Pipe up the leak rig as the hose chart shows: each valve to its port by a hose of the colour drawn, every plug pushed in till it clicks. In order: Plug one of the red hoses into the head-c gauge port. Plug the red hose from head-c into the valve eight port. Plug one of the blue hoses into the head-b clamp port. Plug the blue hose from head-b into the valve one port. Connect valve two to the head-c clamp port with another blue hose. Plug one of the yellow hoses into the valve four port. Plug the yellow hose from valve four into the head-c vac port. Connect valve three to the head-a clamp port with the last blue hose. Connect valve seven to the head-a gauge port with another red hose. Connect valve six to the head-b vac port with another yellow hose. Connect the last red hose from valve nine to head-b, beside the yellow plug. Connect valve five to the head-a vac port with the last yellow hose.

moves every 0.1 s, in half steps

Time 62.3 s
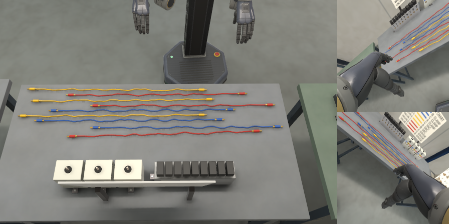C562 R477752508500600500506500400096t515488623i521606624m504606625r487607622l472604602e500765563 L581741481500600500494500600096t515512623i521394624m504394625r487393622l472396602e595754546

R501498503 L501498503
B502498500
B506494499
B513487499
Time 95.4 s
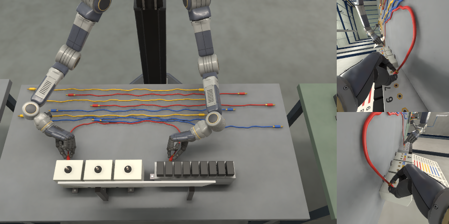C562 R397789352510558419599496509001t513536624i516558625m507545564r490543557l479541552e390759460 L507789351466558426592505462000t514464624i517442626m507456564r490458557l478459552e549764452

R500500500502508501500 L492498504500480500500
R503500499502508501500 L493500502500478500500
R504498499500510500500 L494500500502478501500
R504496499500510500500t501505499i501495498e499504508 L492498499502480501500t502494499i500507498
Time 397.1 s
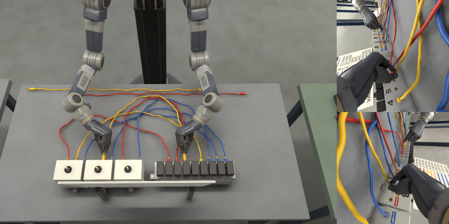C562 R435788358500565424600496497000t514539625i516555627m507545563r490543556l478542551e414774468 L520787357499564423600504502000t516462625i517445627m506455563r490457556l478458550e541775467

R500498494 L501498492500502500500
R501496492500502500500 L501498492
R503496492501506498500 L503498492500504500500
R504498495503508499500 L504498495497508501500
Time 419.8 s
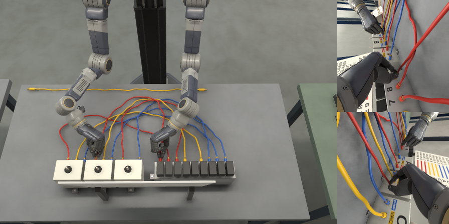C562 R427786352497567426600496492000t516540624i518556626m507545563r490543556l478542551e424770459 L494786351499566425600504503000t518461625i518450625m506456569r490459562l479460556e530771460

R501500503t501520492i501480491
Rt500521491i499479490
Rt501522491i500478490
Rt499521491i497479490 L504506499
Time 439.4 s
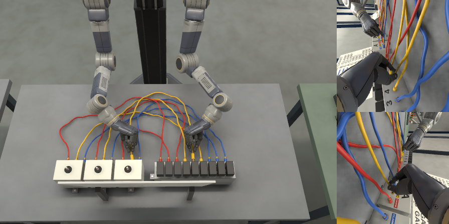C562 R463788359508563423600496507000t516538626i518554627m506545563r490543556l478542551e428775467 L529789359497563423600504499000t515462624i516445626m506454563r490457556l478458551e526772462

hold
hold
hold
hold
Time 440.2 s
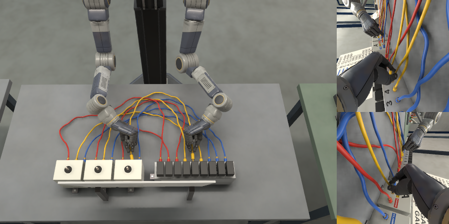C562 R463788359508563423600496507000t516538626i519554626m506545563r490543556l478542551e428775467 L529789359497564423600504499000t515462624i516445626m506454563r490457556l478458551e526772462

R499498502
hold
hold
R500496500502512501500 L501494496504498499500
R501492498502522501500 L501492492508496501500
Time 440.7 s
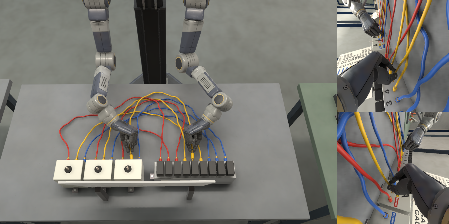C562 R463788358507563423600496506000t516538626i519554626m506545563r490543556l478542551e429775467 L529789359497564423600504500000t515462624i516445626m506454563r490457556l478458551e526771461

R501492496500518500500 L501492490
R499496496500510500500 L501494490503498499500
R500498494500506500500 L501496492
R503498492500506500500 L499498491502500501500
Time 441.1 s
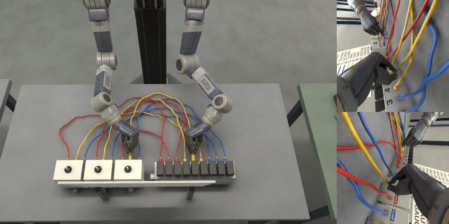C562 R463787357497564423600496494000t516538626i519554626m506545563r490543556l478542551e430775468 L529787356499567426600504502000t515462624i516445626m506454563r490457556l478458551e526770459

R507498492502512501500 L499496491504498501500
R513496494503522499500 L498494493506496500500
R514496496501524498500 L497494495506496500500
R510496495500520500500 L497494495506496500500
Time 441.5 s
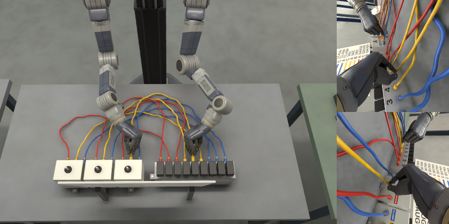C562 R464787355488565425598496480000t516538626i519554626m506545563r490543556l478542551e432775468 L529787355500570429600504504000t515462624i516445626m506454563r490457556l478458551e526768456

R504498493500512500500t501520493i501482493 L498496493t501487496i502514495
Rt501522491i502479491 Lt502485495i503516494
R497500495t501525490i501477490 L499500496t502482493i503519492
Rt501527489i501474488 Lt502480492i504521491
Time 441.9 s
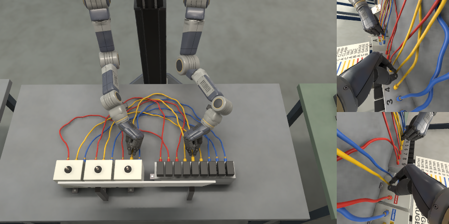C562 R465787355484566426597496475000t514538625i516554626m506545563r490543556l478542551e433775468 L529787354501571430600504505000t516462624i518445626m506454563r490457556l478458551e526767455

Rt504529488i506472487 Lt501477491i502523489
Rt504530487i506471486 L500498500t500479491i500521490
Lt502477490i503523489
Lt503475489i505525488
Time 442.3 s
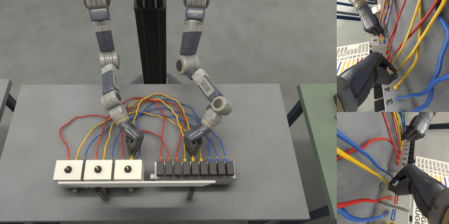C562 R465787355484566426597496475000t514538625i516554626m506545563r490543556l478542551e433775468 L529787354501571430600504505000t515462624i516445626m506454563r490457556l478458551e526767455

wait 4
R497498491 L501498492
R497496484 L501498485
R496496480 L500496481e496486482
R497496478 L501496479t502479491i504521490m500501500
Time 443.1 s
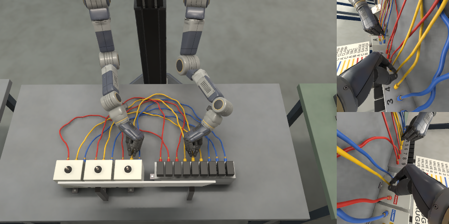C562 R465787354484566427597496475000t514538625i516554626m506545563r490543556l478542551e433774466 L529786353501572430600504505000t515462624i516445626m506454563r490457556l478458551e526766453

R496498475 L499498478t502484494i503516493m500501501r500501501l500501501
Lt501490497i502511496m500501502r500501502l501501502
R496498492 L500500494t501493498i501508497m500501504r500501503l501501503
R496498501 L501500504t500493498m500501504r500501504l501501503
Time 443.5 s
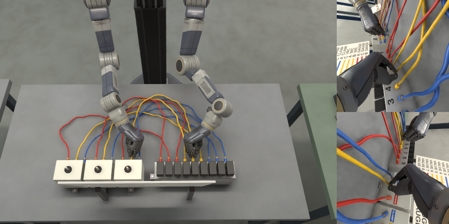C562 R465786353484566427597496475000t514538625i516554626m506545563r490543556l478542551e433774465 L529786352501572430600504505000t516462624i517445626m506456565r490458558l479459553e525765452

R496498499 L501502504m500501504l500501503
R496498499 L499500502t500492498i501509497r500501502
Lt500491497i501510497m500500501
Lt500489496i502511496
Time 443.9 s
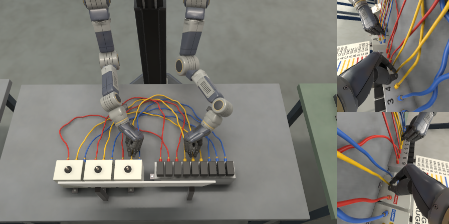C562 R465787353484566426597496475000t514538625i516554626m506545563r490543556l478542551e433774466 L529786352501571430600504505000t516462624i516445626m507457569r490459561l478460555e525766453

R499498502500500500500 Lt500488496i502512496
Lt500487495i502513495m500500499r500500499l501500499
Lt500486495i502514495
Lt500484494i502515494m500499498r500499499
Lt501483494i503516493r500499499l500499499
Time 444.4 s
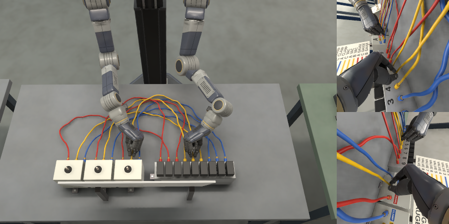C562 R465787353484566427597496475000t514538625i516554626m506545563r490543556l478542551e433775467 L529786352501571430600504505000t516463624i516446625m507456567r490459560l479460554e525766453

R499498502 Lt501482493i503517493
Lt501481493i503518492m500500499r500500499l500499499
Lt501479492r500500499l500500499
Rt504530487 Li503520491m500500498r499500498
Lt499479491i498520490m500500499l500500499
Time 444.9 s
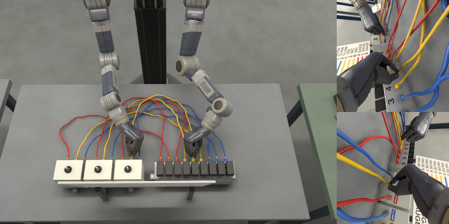C562 R465787353484566427597496475000t514538625i516554626m506545563r490543556l478542551e433775467 L529786352501571430600504505000t519462624i521447626m507456566r490458558l478459553e525766453

Rt503521491i504479491m500500502r500499502l500499501 Lt498485494i498515493m500500501r500500501l500500501
Rt502505497i501496497m500500506r500498506l501498505 Lt500498498i500500498m500501506r501502503l501501504
Rt501494499i499508499m500497509r500499506l500499506 Lt499507500i498492500m500500506r500501507l500501503
Rt501492499i499510499m500499506r500498508l501498507 Lt499508500i498490500m500500506r500501505
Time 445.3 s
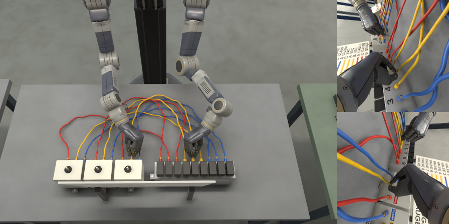C562 R465787353484566426597496475000t515537624i516556625m506544569r490542561l479540555e433775467 L529787352501571430600504505000t516463623i517444625m507456570r490460561l479460556e525766453

Rt501491500 L499498502t499509501i498491501m500501503r500500504l500500502
R501500504t500495500i499505500m500500502 Lt500504500i499496500m500500502r500500502
Rt500499500i500501500m500500502l500500501 Lt500501500m500500502
R499498502i500499500m500500502 L499498502i500501500r500500501l500500502
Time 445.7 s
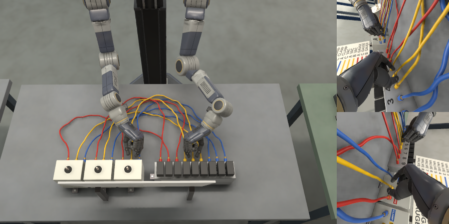C562 R465786353484566426597496475009t515529624i515564625m506543573r490540566l479539559e433775467 L529786352501571430600504505009t515470624i515436625m507456574r490460565l478460558e525766453

R497488501m500500502 L498488506
R497476503m500500501 L499476510
R497456514 L499456521l501501501
R499438529 L500440532
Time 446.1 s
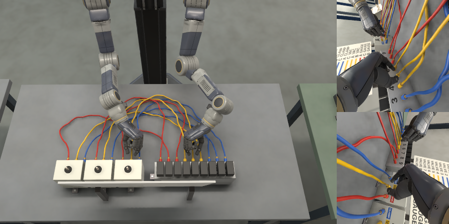C562 R465782354484566426597496475008t515530624i515563625m506543574r490540566l479539560e433774466 L529781354501571430600504505009t515470624i515437625m507456575r490460566l478461559e525766454

R500430551 L501430549
R501430566 L499428565
R500434576499500502500 L497434577
R499440580 L498440582
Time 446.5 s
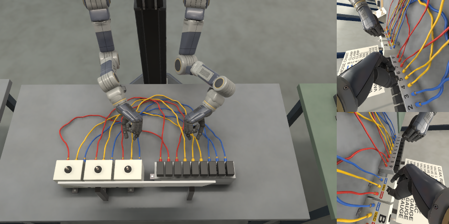C562 R465767367484565426597496475008t515530624i515563625m506543574r490540566l479539560e432776470 L529767367501571429600504505009t515470624i515437625m507456575r490460566l479461560e524769457

R500448576 L500450576e494506513
R499458565 L500458563
R499470546 L499470546
R501482528 L499482527
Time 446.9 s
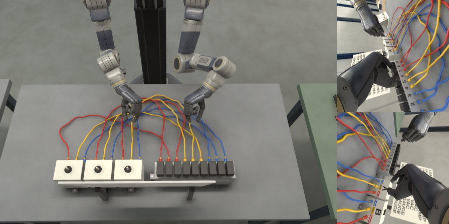C562 R465757381484565426597496475008t515530624i515563625m506543574r490540566l479539560e432777473 L529757380501571429600504505009t515470624i515437625m507456575r490460566l479461560e523770460

R500492513 L500492513
hold
R499498502
hold
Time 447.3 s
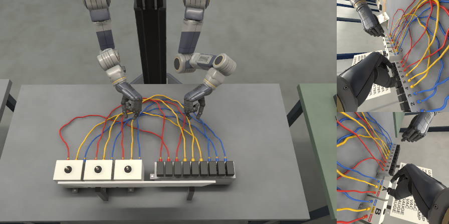C562 R465756382483565426597497475008t515530624i515563625m506543574r490540566l479539560e432777473 L529757382501571430600504505009t515470624i515437625m507456575r490460566l479461560e523770460

hold
hold
hold
hold
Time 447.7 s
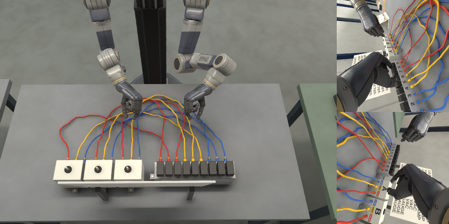C562 R465756382483565426597497475008t515530624i515563625m506543574r490540566l479539560e432777473 L529757382501571430600504505009t515470624i515437625m507456575r490460566l479461560e523770460

hold
hold
hold
hold
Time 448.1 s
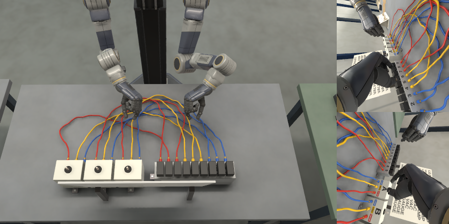C562 R465756382483565426597497475008t515530624i515563625m506543574r490540566l479539560e432777473 L529757382501571430600504505009t515470624i515437625m507456575r490460566l479461560e523770460

done
